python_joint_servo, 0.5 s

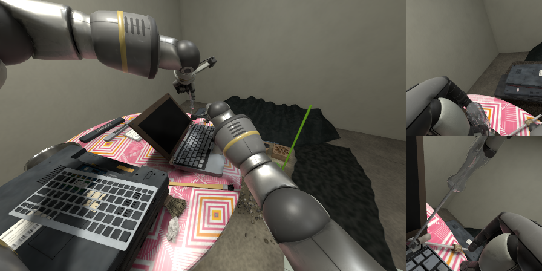R joints 113 -19 -44 47 8 -44 33, 916 237 62, 33 28 -90, 85 34 41, 7, tips 13 25 105, 13 53 106, 6 37 62, -8 34 55, -18 33 50. L joints -5 135 54 95 63 -72 116, 871 290 180, 32 -9 -94, -56 -82 -11, 7, tips 13 -25 104, 13 -51 105, 5 -38 52, -9 -36 47, -18 -35 43. Torso joints 6. Camera 412 35 387, 72 32 -61, 40 -91 0
right.servo_j([1.978, -0.337, -0.765, 0.818, 0.136, -0.775, 0.572])
right.gripper.move(0.007)
right.move_thumb(0.013, 0.025, 0.105)
right.move_index(0.013, 0.053, 0.106)
right.move_middle(0.006, 0.037, 0.062)
right.move_ring(-0.008, 0.034, 0.055)
right.move_little(-0.018, 0.033, 0.050)
left.servo_j([-0.088, 2.364, 0.947, 1.663, 1.106, -1.250, 2.026])
left.gripper.move(0.007)
left.move_thumb(0.013, -0.025, 0.104)
left.move_index(0.013, -0.051, 0.105)
left.move_middle(0.005, -0.038, 0.052)
left.move_ring(-0.009, -0.036, 0.047)
left.move_little(-0.018, -0.035, 0.043)
torso.move(0.006)

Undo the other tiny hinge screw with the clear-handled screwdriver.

right.servo_j([1.979, -0.337, -0.765, 0.817, 0.136, -0.775, 0.571])
right.move_thumb(0.013, 0.026, 0.104)
left.servo_j([-0.124, 2.505, 0.947, 1.552, 1.191, -1.492, 2.319])
left.gripper.move(0.000)
left.move_thumb(0.015, -0.045, 0.098)
left.move_index(0.017, -0.030, 0.096)
left.move_ring(-0.009, -0.035, 0.047)
left.move_little(-0.018, -0.034, 0.044)
